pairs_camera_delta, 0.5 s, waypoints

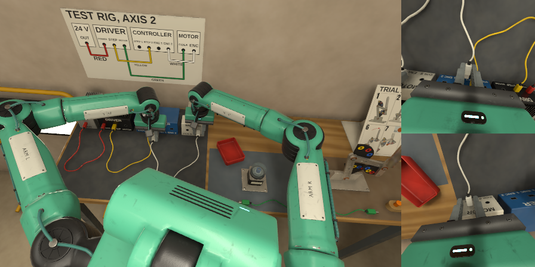R -8 -9 1024, -5 62 78, -100 -8 0, 26. L -190 17 985, -5 62 78, -100 -8 0, 15. Base. Camera 863, 4 -62 -79

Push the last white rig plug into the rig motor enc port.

R: position x=+77 y=+35 z=-85 rotation rx=-0.8 ry=+6.0 rz=+7.6 | L: position x=+59 y=+5 z=+23 grip=-15
